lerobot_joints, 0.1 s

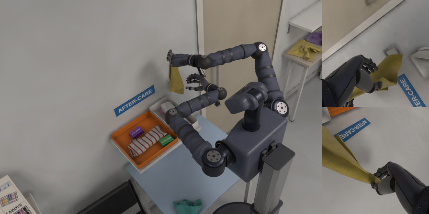R joints 128 29 -98 102 46 -54 -12, 636 -44 771, 94 -32 -9, 31 95 -9, 0, tips 16 42 122, 21 57 125, 4 55 125, -13 52 121, -27 54 110. L joints 93 -4 -92 97 8 -104 8, 569 -84 566, 76 64 -10, -64 77 0, 36, tips 15 -21 125, 21 -72 125, 4 -73 125, -13 -73 122, -27 -75 109. Torso joints 880. Base. Camera -460 776 1763, 60 -37 -71, -63 -77 -13
{"right_j1.pos": 127.7, "right_j2.pos": 29.0, "right_j3.pos": -98.1, "right_j4.pos": 101.7, "right_j5.pos": 46.0, "right_j6.pos": -54.0, "right_j7.pos": -11.5, "right_grip.pos": 0, "right_thumb_x.pos": 16.2, "right_thumb_y.pos": 42.1, "right_thumb_z.pos": 122.5, "right_index_x.pos": 21.1, "right_index_y.pos": 57.3, "right_index_z.pos": 124.7, "right_middle_x.pos": 3.7, "right_middle_y.pos": 54.9, "right_middle_z.pos": 124.5, "right_ring_x.pos": -12.8, "right_ring_y.pos": 52.1, "right_ring_z.pos": 121.5, "right_little_x.pos": -27.3, "right_little_y.pos": 53.6, "right_little_z.pos": 109.6, "left_j1.pos": 92.8, "left_j2.pos": -4.4, "left_j3.pos": -92.1, "left_j4.pos": 97.3, "left_j5.pos": 8.1, "left_j6.pos": -104.2, "left_j7.pos": 7.6, "left_grip.pos": 38, "left_thumb_x.pos": 15.3, "left_thumb_y.pos": -21.3, "left_thumb_z.pos": 124.6, "left_index_x.pos": 20.9, "left_index_y.pos": -72.4, "left_index_z.pos": 125.3, "left_middle_x.pos": 3.9, "left_middle_y.pos": -72.6, "left_middle_z.pos": 125.2, "left_ring_x.pos": -12.6, "left_ring_y.pos": -73.0, "left_ring_z.pos": 121.5, "left_little_x.pos": -27.1, "left_little_y.pos": -74.8, "left_little_z.pos": 109.1, "t1.pos": 879.6, "forward.pos": 0.0, "left.pos": 0.0, "turn_left.pos": 0.0}

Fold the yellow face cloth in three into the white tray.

{"right_j1.pos": 127.7, "right_j2.pos": 29.0, "right_j3.pos": -98.1, "right_j4.pos": 101.7, "right_j5.pos": 46.0, "right_j6.pos": -54.0, "right_j7.pos": -11.5, "right_grip.pos": 0, "right_thumb_x.pos": 16.2, "right_thumb_y.pos": 47.8, "right_thumb_z.pos": 121.0, "right_index_x.pos": 20.8, "right_index_y.pos": 52.6, "right_index_z.pos": 123.2, "right_middle_x.pos": 4.0, "right_middle_y.pos": 53.7, "right_middle_z.pos": 124.0, "right_ring_x.pos": -12.7, "right_ring_y.pos": 52.6, "right_ring_z.pos": 121.5, "right_little_x.pos": -27.3, "right_little_y.pos": 54.4, "right_little_z.pos": 109.6, "left_j1.pos": 92.9, "left_j2.pos": -3.7, "left_j3.pos": -92.0, "left_j4.pos": 97.7, "left_j5.pos": 8.1, "left_j6.pos": -103.8, "left_j7.pos": 7.5, "left_grip.pos": 38, "left_thumb_x.pos": 15.5, "left_thumb_y.pos": -21.2, "left_thumb_z.pos": 124.6, "left_index_x.pos": 20.9, "left_index_y.pos": -72.5, "left_index_z.pos": 125.3, "left_middle_x.pos": 3.9, "left_middle_y.pos": -72.7, "left_middle_z.pos": 125.2, "left_ring_x.pos": -12.6, "left_ring_y.pos": -73.0, "left_ring_z.pos": 121.5, "left_little_x.pos": -27.2, "left_little_y.pos": -75.0, "left_little_z.pos": 109.1, "t1.pos": 879.6, "forward.pos": 0.0, "left.pos": 0.0, "turn_left.pos": 0.0}
